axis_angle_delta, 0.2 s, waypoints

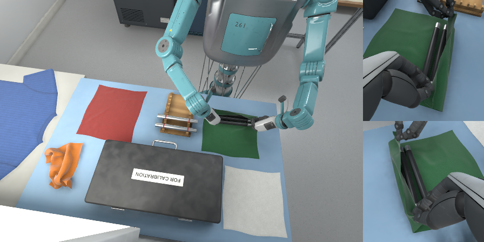R 430 -101 903, -67 2 -74, 54 71 -46, 0, tips 13 42 124, 22 48 125, 4 51 126. L 432 116 901, -67 -1 -75, -53 71 46, 0, tips 15 -49 120, 23 -54 125, 5 -50 122. Base. Camera 905 -213 1683, -46 -3 -89, -14 99 3

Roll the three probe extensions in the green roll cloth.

right position: 0.9 0.0 -0.2; rotation: 0.03 1.00 -0.01 3.5; thumb: 0.5 2.5 -1.2; index: -0.3 -1.7 -0.8; middle: 0.1 -0.9 -0.5
left position: 0.9 0.0 -0.3; rotation: -0.02 1.00 0.01 3.8; thumb: 0.3 -1.4 -0.7; index: -0.3 1.4 -0.7; middle: -0.1 0.2 -0.1
base: 0.0 0.0 0.0
